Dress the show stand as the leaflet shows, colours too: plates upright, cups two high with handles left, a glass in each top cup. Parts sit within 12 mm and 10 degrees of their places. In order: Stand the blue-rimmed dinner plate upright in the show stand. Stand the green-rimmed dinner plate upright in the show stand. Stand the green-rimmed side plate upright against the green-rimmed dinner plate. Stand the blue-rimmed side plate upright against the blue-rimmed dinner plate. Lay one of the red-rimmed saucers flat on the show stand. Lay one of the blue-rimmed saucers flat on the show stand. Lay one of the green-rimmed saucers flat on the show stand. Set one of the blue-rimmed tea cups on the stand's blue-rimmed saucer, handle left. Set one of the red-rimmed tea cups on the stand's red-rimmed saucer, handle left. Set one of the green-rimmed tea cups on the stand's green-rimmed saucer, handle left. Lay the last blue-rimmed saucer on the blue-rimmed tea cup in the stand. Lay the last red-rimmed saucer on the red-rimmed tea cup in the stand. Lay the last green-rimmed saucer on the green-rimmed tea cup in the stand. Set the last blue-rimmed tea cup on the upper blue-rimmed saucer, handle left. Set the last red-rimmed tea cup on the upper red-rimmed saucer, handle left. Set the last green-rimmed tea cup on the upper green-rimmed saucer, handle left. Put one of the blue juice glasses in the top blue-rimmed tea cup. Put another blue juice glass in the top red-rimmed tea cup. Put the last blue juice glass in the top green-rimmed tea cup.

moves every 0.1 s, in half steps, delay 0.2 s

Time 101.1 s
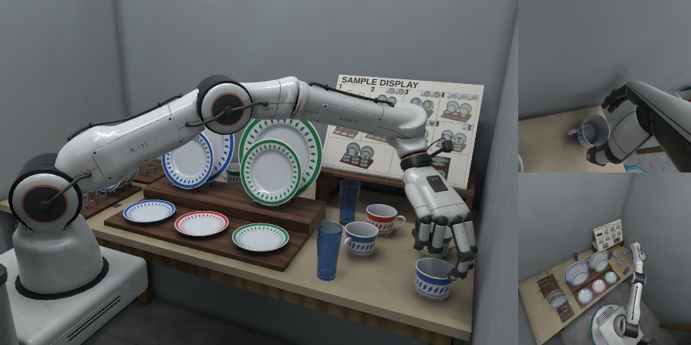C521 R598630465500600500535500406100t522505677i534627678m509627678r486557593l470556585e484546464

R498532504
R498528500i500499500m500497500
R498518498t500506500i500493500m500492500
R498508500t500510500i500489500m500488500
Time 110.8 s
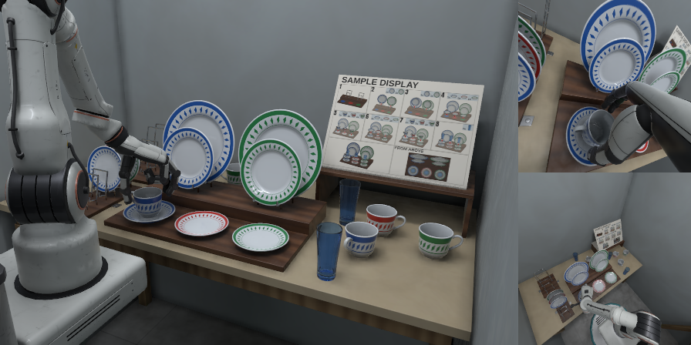C521 R421631551500600500581500558098t521507677i534626678m509626678r486556593l470555583e405494453

R516436506498504500500t500499500i500501500m500502500
R531428511498508502500
R547422517498512502500m500501500
R560420522498514502500
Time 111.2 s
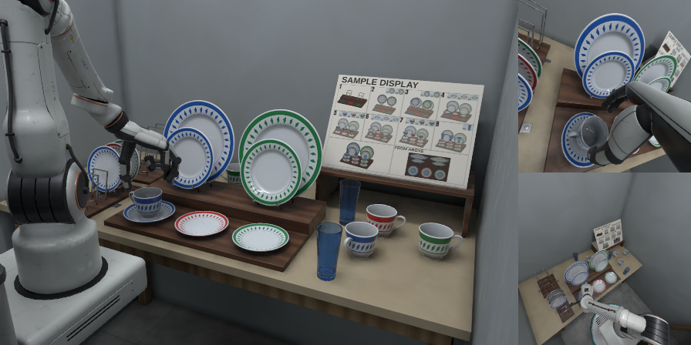C521 R422620551499600500582501557098t521506677i534626678m509626678r486557594l469555585e406494444

R570422527498514502500
R577424532498514502500
R579428534498514500500
R581432538498514500500
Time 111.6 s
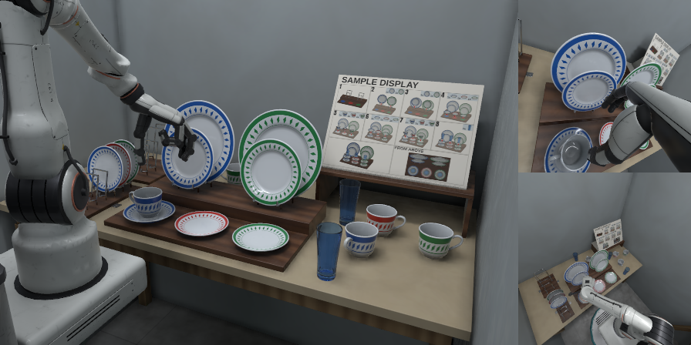C521 R434603556497600499587503549100t521506677i534626678m509627678r486557594l469555585e406494442

R580436542498514500500
R582440546498514500500
R582446550500514502500
R583452554500514502500
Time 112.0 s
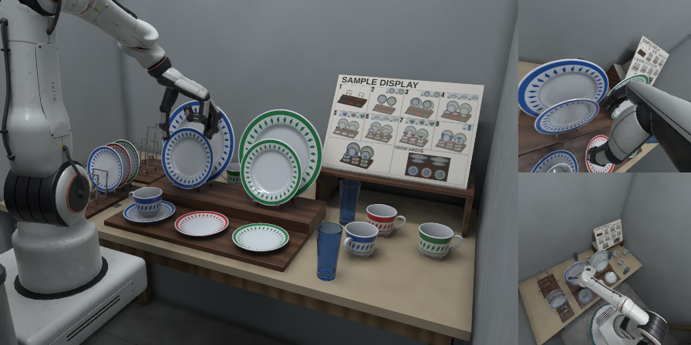C521 R451588565495600498592506540100t521506677i534626678m509627678r486557594l469555585e408494450

R587458557498512502500
R589470557496512502500
R593480555498514502500
R593498553498514502500
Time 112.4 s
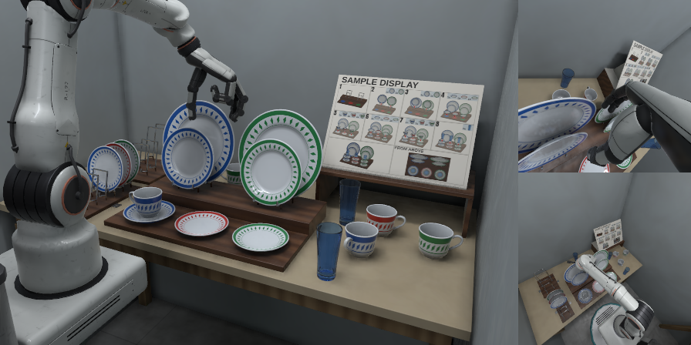C521 R469577577492600497595509530100t521506677i534626678m509627678r486557594l469555585e414497465

R591512553498514502500
R587532553498514502500
R582548550498514502500
R570566545498514500500
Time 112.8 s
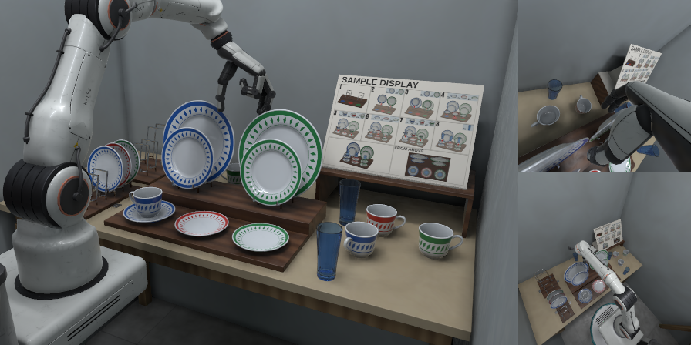C521 R489577589488599494597513520100t521506677i534626678m509627678r486557594l469555585e425508485

R560578540500512500500
R553586529502512502500
R550594521504512502500
R545600514506510501500
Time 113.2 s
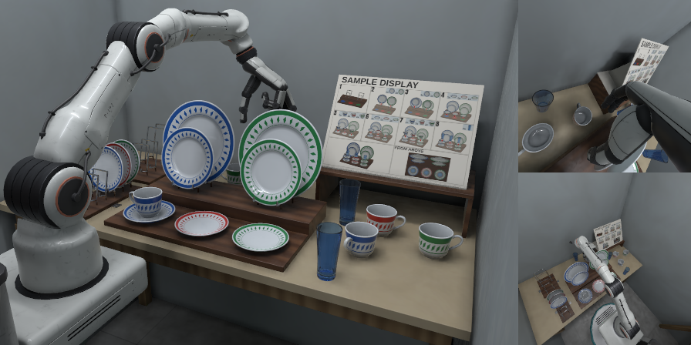C521 R504590599485599492598516509100t521506677i534626678m509627678r486557594l469555585e436525502

R539600508508510499500
R530594503508510499500
R524586500508508499500
R516560500508506499500
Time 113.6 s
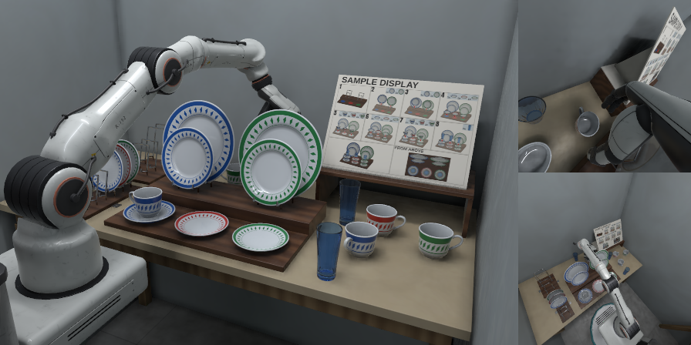C521 R514612602482598496598518502100t521506677i534626678m509627678r486557594l469555585e443538508

R508536499
R502514498
hold
hold
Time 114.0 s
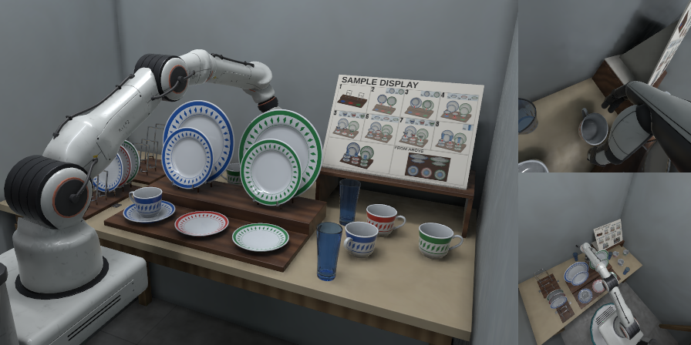C521 R518626603482598500598518498100t521506677i534626678m509627678r486557594l469555585e446541508

R498496500
hold
R498504500500502500500
R496510500
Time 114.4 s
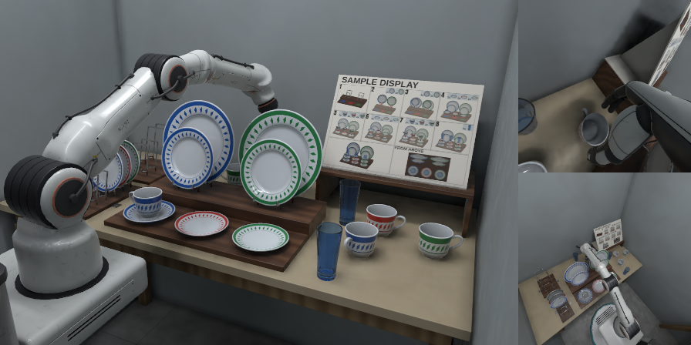C521 R518627603482598501598518498100t521506677i534626678m509627678r486557594l469555585e446541508

R494522499500502500500
R492528501500504498500
R494534499
R498532500
